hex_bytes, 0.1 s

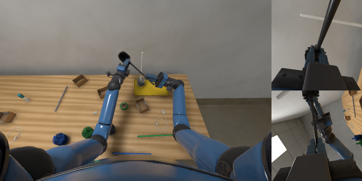R 73 522 475, -96 -27 11, -29 94 -18, 9. L -57 512 601, 32 -1 95, -2 100 2, 15. Base. Head 0 55. Camera 1641, 0 82 57, 100 0 0

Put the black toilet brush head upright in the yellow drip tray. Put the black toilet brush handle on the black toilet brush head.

80081580B8DE81B8E1FFF800800800800800800FEB800800800800800
